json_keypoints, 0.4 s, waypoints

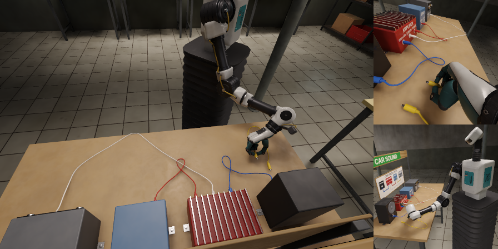R 434 -418 32, 25 -36 -90, -83 -55 -1, 0, tips 18 34 106, 19 55 108, 6 44 68, -10 40 60, -21 40 54. Base. Camera 405 -972 716, -36 57 -74, 82 57 3
{"arm": {"points": [404.7, -374.4, 139.6, 442.8, -412.4, 31.9, 426.1, -423.4, 31.7], "thumb": [17.6, 34.5, 106.0], "index": [18.9, 55.1, 108.2], "middle": [6.3, 43.6, 67.9], "ring": [-9.7, 40.3, 60.1], "little": [-21.1, 39.5, 54.3]}, "base": [0.0, 0.0, 0.000]}

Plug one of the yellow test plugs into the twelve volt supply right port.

{"arm": {"points": [380.9, -350.5, 140.3, 418.6, -388.8, 32.5, 401.9, -399.8, 32.4], "thumb": [20.6, 53.4, 94.2], "index": [23.8, 34.9, 93.4], "middle": [6.3, 43.7, 63.0], "ring": [-9.7, 41.3, 57.1], "little": [-21.1, 40.5, 52.3]}}
